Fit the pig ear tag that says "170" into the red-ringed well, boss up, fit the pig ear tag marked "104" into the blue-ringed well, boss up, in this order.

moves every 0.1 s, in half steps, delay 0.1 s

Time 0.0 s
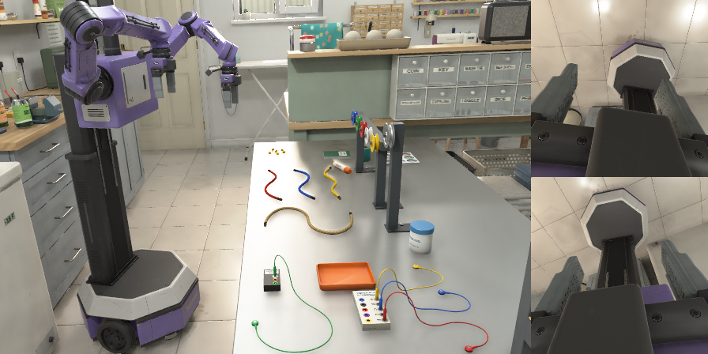C521 R406572663500600500478500403094e369506588 L460598731500600500478500403094e414515796

hold
B501500498
B502500493
B505500486
B508500479
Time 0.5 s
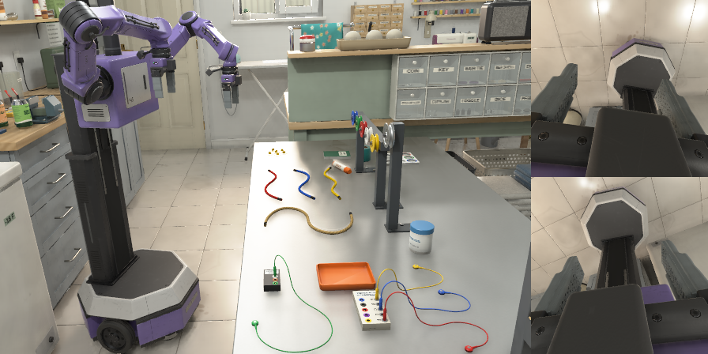C521 R406572661500600500476500403094e368506587 L461597729500600500476500403094e417515794

B510500473
L503500496 B512500466
R499500498 B514499460
B517499453
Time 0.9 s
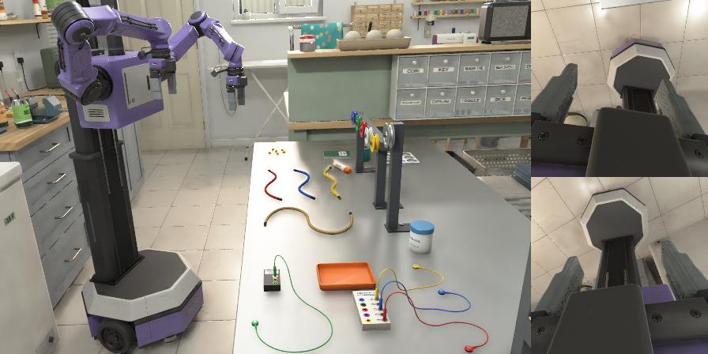C521 R407572654500600500466500406094e362506584 L468597715500600500467499406094e431515785

B519499448
B521499444
B523499438
L499500498 B525498433
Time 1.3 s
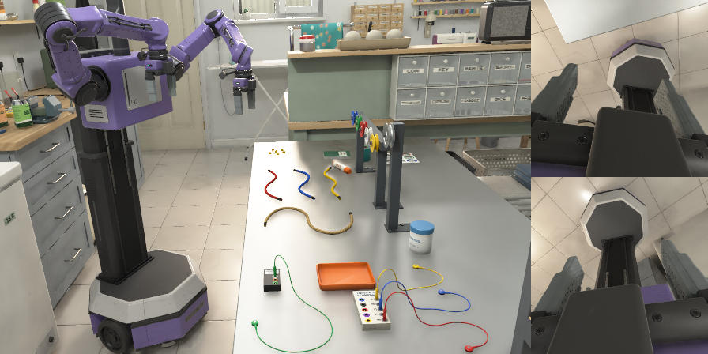C521 R408572641500600500451500413094e352506579 L478597692500600500452499413094e452515766

B526498429
B527498426
B528498423
B529498420
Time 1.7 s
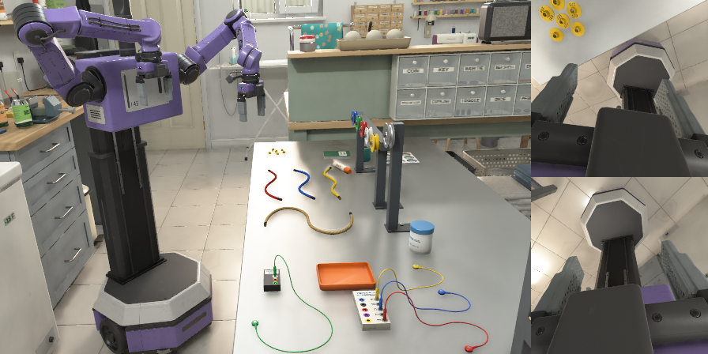C521 R404572624500600500433500426094e336506576 L484597658500600500433500425094e476515736

B530498418
L499500498 B531497416
B532497414
B532497415
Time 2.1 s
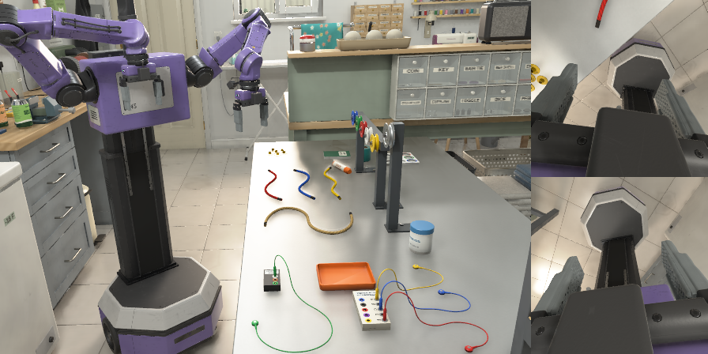C521 R396572606500600500417500445094e318506577 L482598619499600500417499444094e494515697

R497500499 B532497415
B531497415
B531497416
B530497418
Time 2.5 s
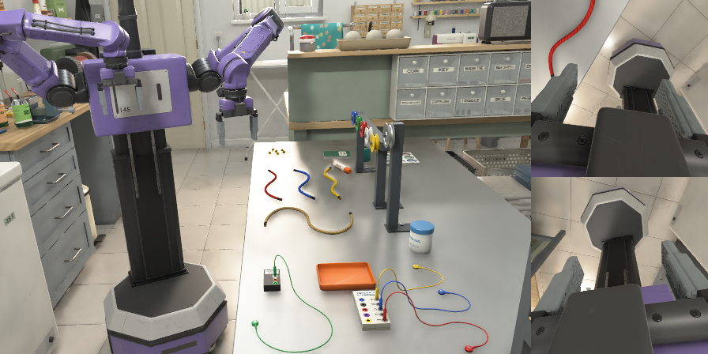C521 R384572590500600500405500468094e301506582 L470598581499600500405500467094e501515653

B529497421
B528497424
B528498427
B526498430
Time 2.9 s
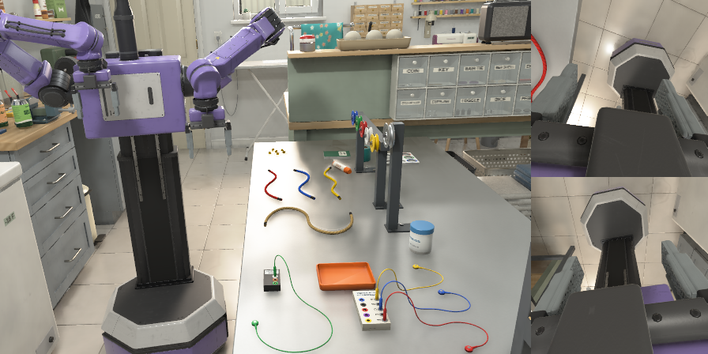C521 R369572579500600500400500490094e287506590 L451598550500600500400500490094e498515613

R500500500 B524498433
B523498437
B521498443
B519498449
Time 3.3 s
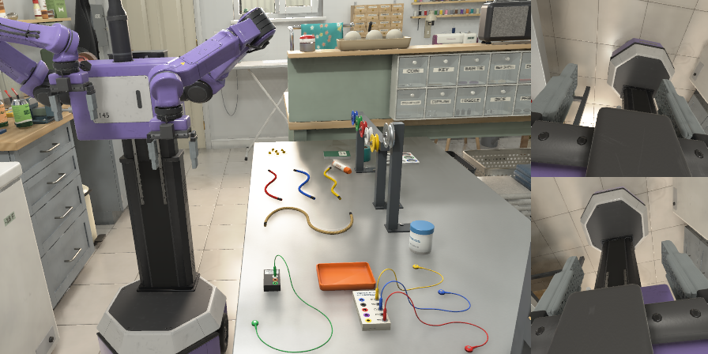C521 R356572573500600500400500509094e277506599 L431598528500600500400500509094e489515582

L503500501 B517498454
B515499460
B512499466
L501498502 B510499471
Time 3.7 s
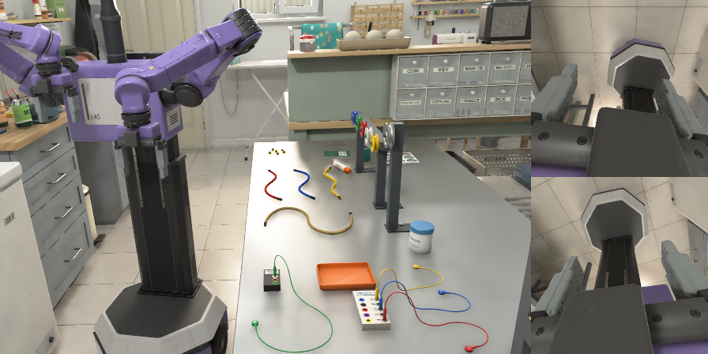C521 R347572570500600500402500521094e272506606 L416598517500600500402500521094e480515563

L502498504 B507499476
B505499484
R503500501 B503499491
L503500501 B501499497
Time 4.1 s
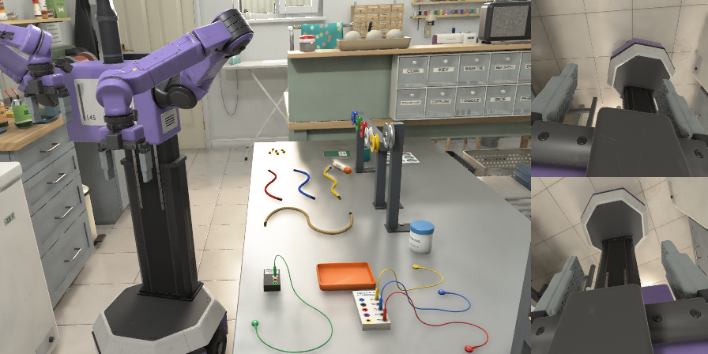C521 R343572569500600500403500526094e270506609 L410597513500600500403500526094e476515556

B501499504
B504499511
B507499518
B509499526
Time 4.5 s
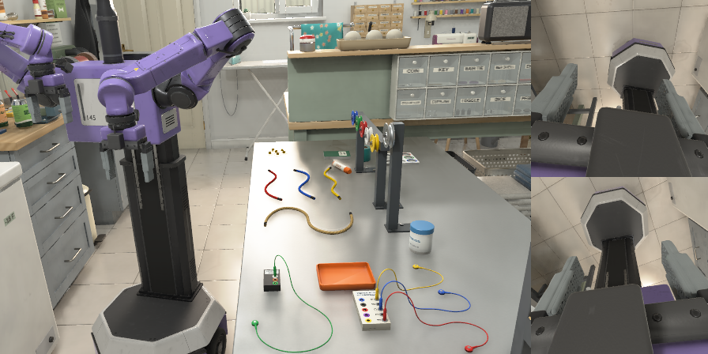C521 R345572567500600500403500524094e270506604 L412597513500600500403500523094e478515557

R501500497 B510499534
L503500501 B512500541
R503498501 B515500547
B517500553
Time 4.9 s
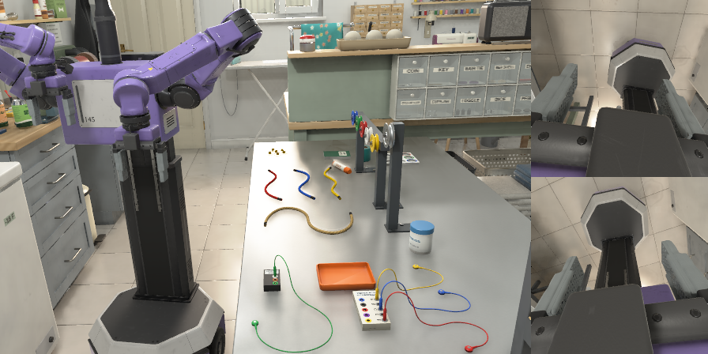C521 R351572559500600500401500514094e273506588 L424597512500600500401500513094e484515563

B519500560
B521501567
R502500499 L503500501 B522501573
B523501577
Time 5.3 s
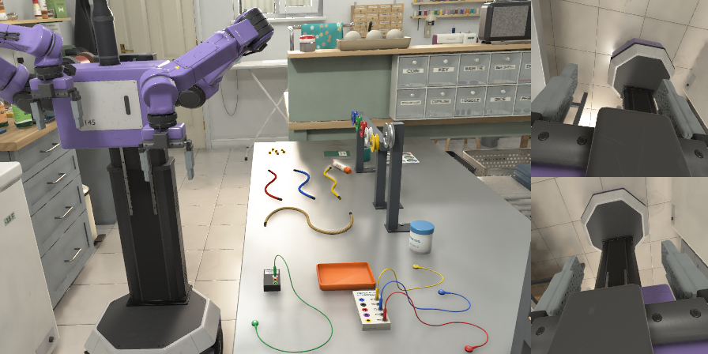C521 R361572546500600500400500497094e280506563 L441597512500600500400500497094e493515573

B525502580
B527502585
B528502589
B528503592
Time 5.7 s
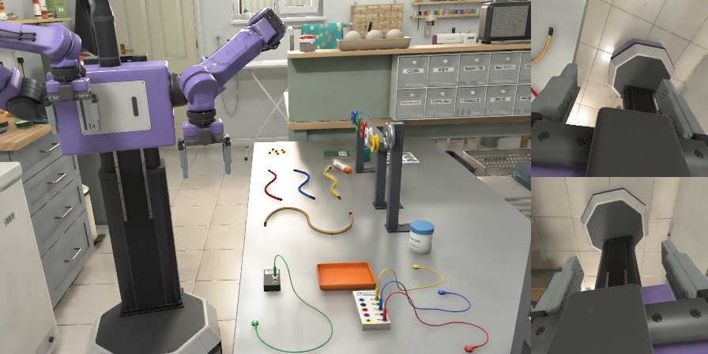C521 R379572533500600500403500475094e296506532 L464597517500600500403500475094e501515588

B529503594
B530503594
B530504594
B530504595
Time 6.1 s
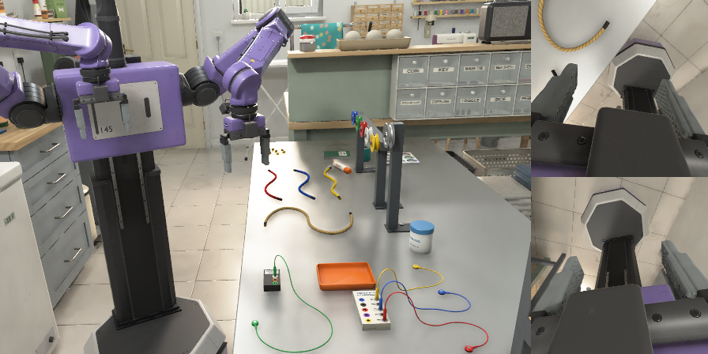C521 R402572524500600500413500451094e323506501 L489597531500600500413500451094e506515608

L501500502 B530504592
B531504590
R501500502 B530504589
B529504586
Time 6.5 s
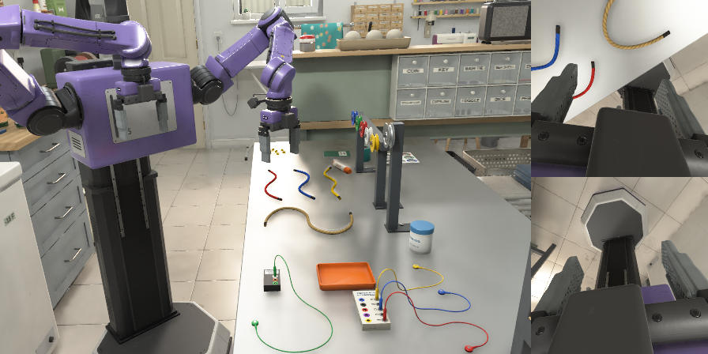C521 R428572521500600500429500430094e357506478 L510597551500600500429500430094e506515630

B529504583
B528503580
L500500500 B527503576
B526503573
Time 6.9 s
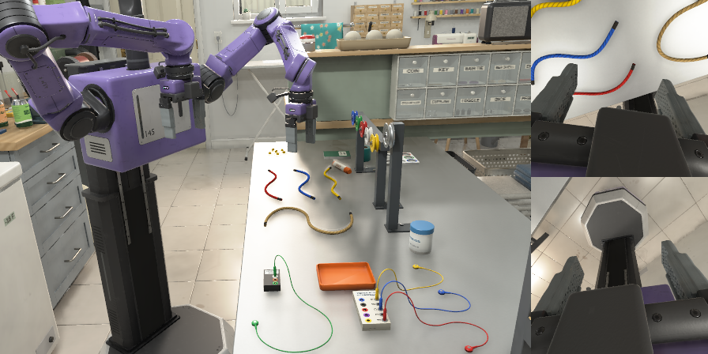C521 R452572524500600500448500415094e394506465 L524598573500600500448500415094e501515649

B525503569
B523503565
B521503560
B519502556
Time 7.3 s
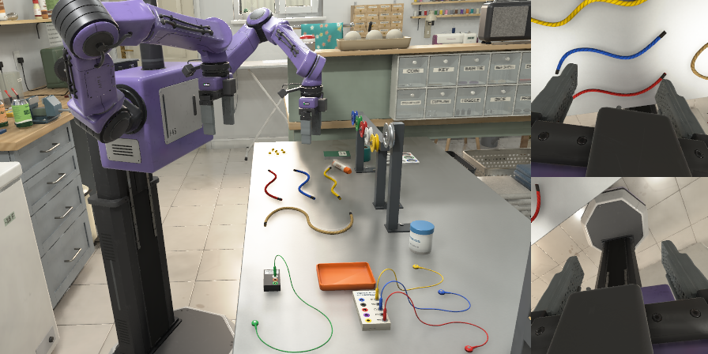C521 R471572531500600500466500406094e426506461 L532598593500600500467499406094e494515663

L499498498 B518502551
B516502547
R499500498 B514502541
B512502535
